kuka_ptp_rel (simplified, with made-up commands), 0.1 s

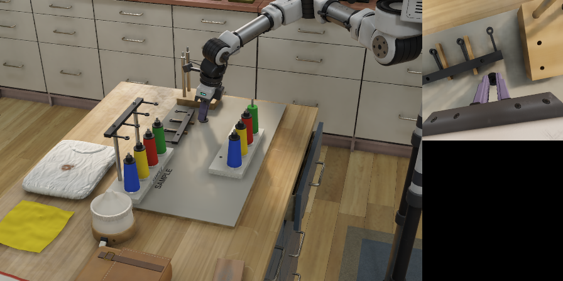R joints 46 94 -103 104 -100 70 60, 778 43 29, 21 0 -98, 2 -100 1, 16. Torso joints 622. Base. Camera 234 1516 897, 28 -80 -52, -95 -33 -1

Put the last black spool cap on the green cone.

PTP_REL {A1 0.08, A2 0.31, A3 0.35, A4 0.12, A5 0.38, A6 0.25, A7 -0.08}
GRIP(9.9)
